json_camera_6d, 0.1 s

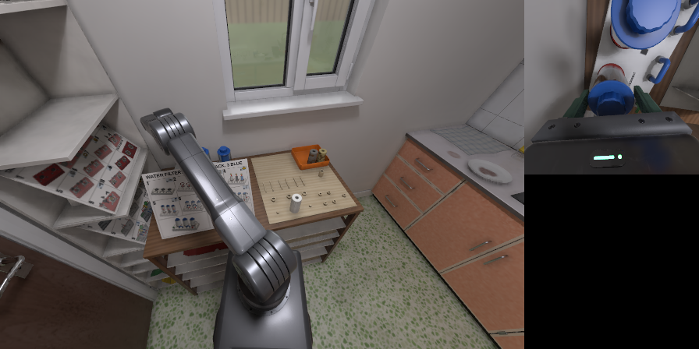R -437 -100 979, 0 70 72, 46 63 -62, 81. Base. Camera 777, 0 -69 -72
{"arm": {"position": [-0.437, -0.100, 0.979], "rotation": [0.886, -0.332, 0.325, 0.464, 0.633, -0.619], "gripper": 0.081}, "base": [0.000, 0.000, 0.000]}

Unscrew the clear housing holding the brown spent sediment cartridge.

{"arm": {"position": [-0.437, -0.100, 0.979], "rotation": [0.885, -0.332, 0.325, 0.465, 0.633, -0.619], "gripper": 0.041}, "base": [0.000, 0.000, 0.000]}
